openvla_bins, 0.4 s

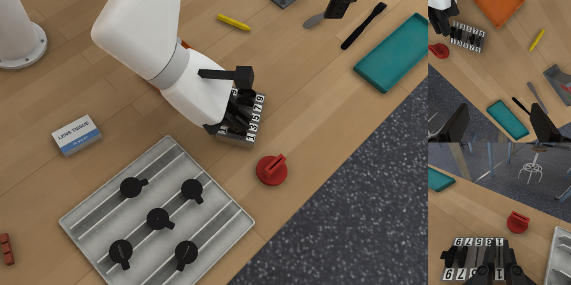R 40 -44 680, 69 47 55, -24 87 -44, 11. L 193 -256 638, -10 46 88, -8 -89 45, 89. Camera 668, 7 -43 -90

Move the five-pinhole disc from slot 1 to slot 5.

128 130 133 128 128 128 0 128 128 128 128 128 128 255
